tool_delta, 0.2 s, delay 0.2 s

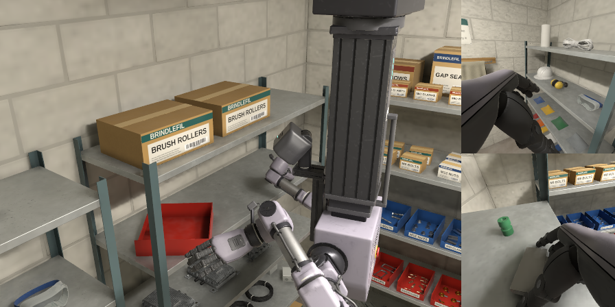R 239 1037 2148, -33 77 55, 89 6 46, 67, tips 15 -9 124, 26 102 125, 5 44 74, -11 40 66, -27 37 60. L -86 726 1021, -58 73 37, 73 26 63, 96, tips 15 12 123, 26 -105 124, 5 -106 125, -16 -106 122, -40 -102 103. Base. Camera 2400, -1 38 92, 100 3 0

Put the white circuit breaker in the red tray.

R500499500500500500489t500509500i499492500m500500501r500500500l500500500 L500500500 B500500500
